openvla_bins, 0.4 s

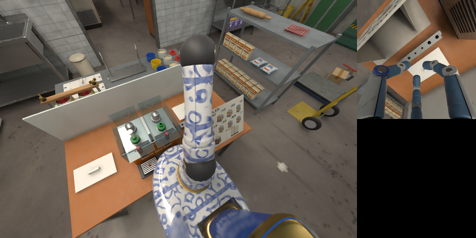R 143 -119 818, -2 62 79, -79 -49 37, 31, tips 0 -24 146, 20 12 146, -20 12 147. Base. Camera 878, 0 -55 -84

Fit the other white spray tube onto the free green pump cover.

171 136 196 127 130 132 56 128 128 128 128 128 128 128 128 128 128 128 128
